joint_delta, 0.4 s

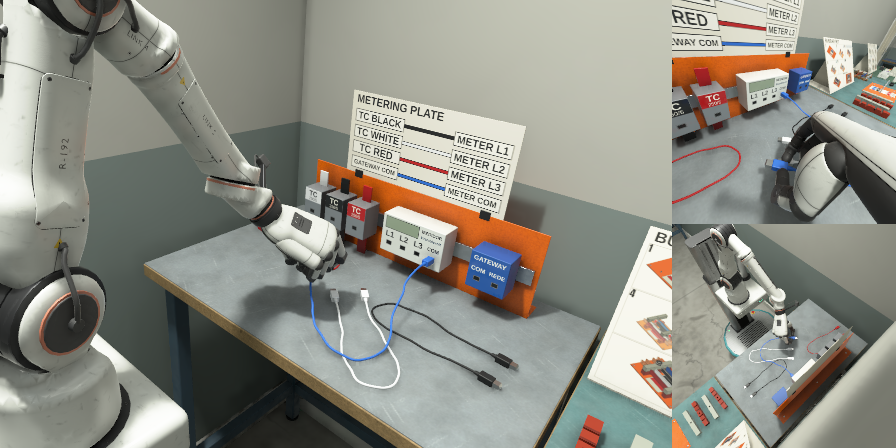R joints -14 9 133 -91 33 147, 603 40 68, 37 22 -90, 49 -87 -1, 2, tips 24 50 154, 26 82 156, 9 64 89, -14 61 79, -32 59 72. Torso joints 513. Base. Camera -101 -543 596, 72 55 -42, 63 -77 8

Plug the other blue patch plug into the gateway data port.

R584513448565544435498t501509497i502491496m500499501r500500499l501500501 B500500500
